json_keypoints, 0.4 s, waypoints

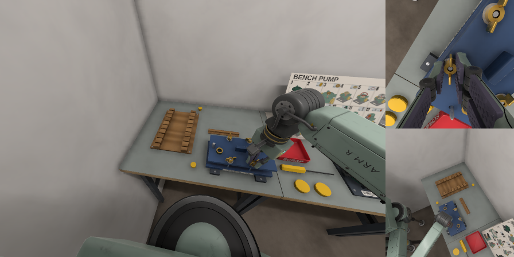R 492 -172 99, 0 0 -100, 80 60 0, 15. Base. Camera 234 13 519, 66 11 -74, 16 -99 0
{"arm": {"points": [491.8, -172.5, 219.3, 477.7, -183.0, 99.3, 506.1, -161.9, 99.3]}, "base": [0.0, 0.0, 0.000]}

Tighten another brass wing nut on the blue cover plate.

{"arm": {"points": [491.6, -171.8, 219.3, 481.9, -174.1, 99.3, 501.5, -170.4, 99.3]}, "base": [0.1, 0.2, 0.000]}
